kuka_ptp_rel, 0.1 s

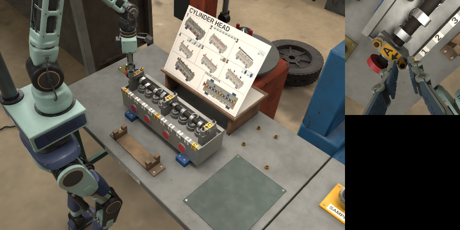R joints 12 13 15 128 -3 41 -143, 383 16 218, -2 2 -100, -53 -85 0, 21. Torso joints 427. Base. Camera -246 -980 1120, 46 53 -71, 75 -66 0

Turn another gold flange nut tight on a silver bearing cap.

PTP_REL {A1 0.61, A2 -0.12, A3 1.01, A4 0.22, A5 -0.95, A6 -0.22, A7 -5.63}
